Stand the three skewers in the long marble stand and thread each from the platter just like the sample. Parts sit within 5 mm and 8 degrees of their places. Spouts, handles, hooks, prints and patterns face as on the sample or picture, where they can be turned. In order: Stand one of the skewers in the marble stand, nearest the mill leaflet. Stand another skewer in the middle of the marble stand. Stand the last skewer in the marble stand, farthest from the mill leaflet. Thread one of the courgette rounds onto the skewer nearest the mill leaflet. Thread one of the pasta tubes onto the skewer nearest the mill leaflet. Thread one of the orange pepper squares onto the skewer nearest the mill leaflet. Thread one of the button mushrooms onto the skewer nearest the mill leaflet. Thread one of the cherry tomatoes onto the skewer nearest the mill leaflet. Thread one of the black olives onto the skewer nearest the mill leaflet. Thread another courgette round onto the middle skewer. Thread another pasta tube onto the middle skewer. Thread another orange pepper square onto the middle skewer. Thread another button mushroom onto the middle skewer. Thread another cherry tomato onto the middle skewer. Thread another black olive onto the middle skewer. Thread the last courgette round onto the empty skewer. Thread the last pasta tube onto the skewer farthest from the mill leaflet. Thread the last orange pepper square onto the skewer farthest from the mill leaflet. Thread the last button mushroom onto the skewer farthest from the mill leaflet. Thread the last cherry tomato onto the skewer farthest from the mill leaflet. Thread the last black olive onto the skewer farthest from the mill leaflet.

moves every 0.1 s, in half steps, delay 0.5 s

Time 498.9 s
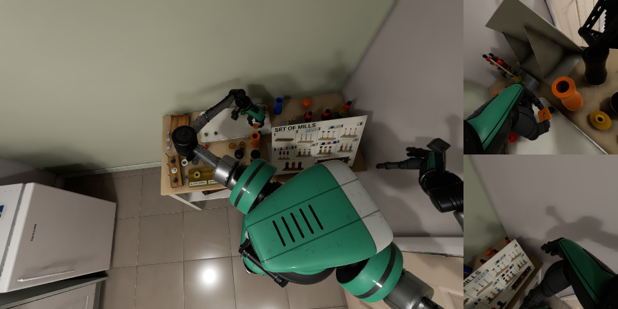C569 R608658302467584544589513543096t515488623i521606624m504606625r487607622l472604602e621631189 L512744386494600498403494525013t515474624i515435625m506457568r490459560l479460554e439683335

L585438520498484496500e554496550
L581442510494486492500e548488540
L574446497489488488500
L556462489489492488500
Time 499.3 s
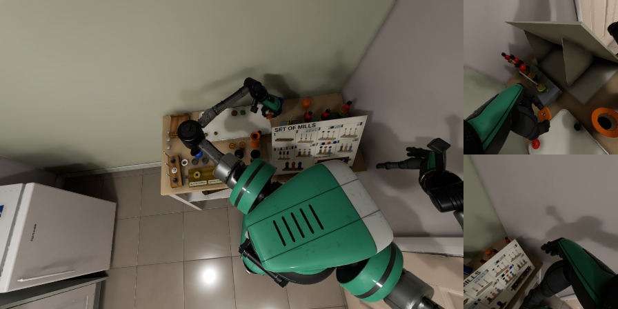C569 R608659302467584544590513543096t515488623i521606624m504606625r487607622l472604602e621631189 L527731391490600500401490510013t515474624i515435625m506457568r490459560l479460554e444683341

L534476488494496492500
L514490491496498494500
hold
hold
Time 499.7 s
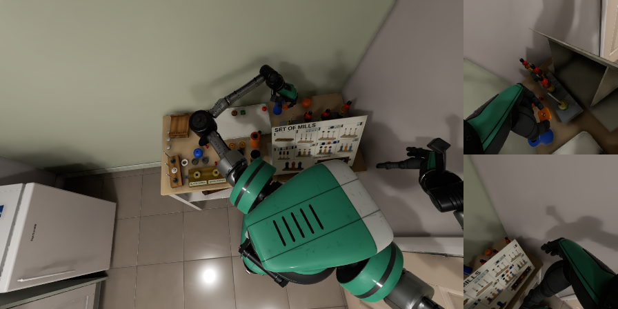C569 R608659302467584544590513543096t515488623i521606624m504606625r487607622l472604602e621631189 L547717394496600495400495498013t515474624i515435625m506457568r490459560l479460554e457682353

hold
hold
hold
hold
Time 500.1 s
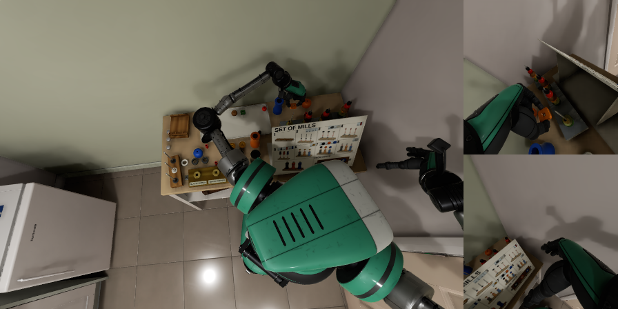C569 R608659302467584544589513543096t515488623i521606624m504606625r487607622l472604602e621631189 L552714392500600491400500496013t515474624i515435625m506457568r490459560l479460554e459682354

L501502488
L503502478
L505502474500502502500
L505502476
L503506484
L502510494
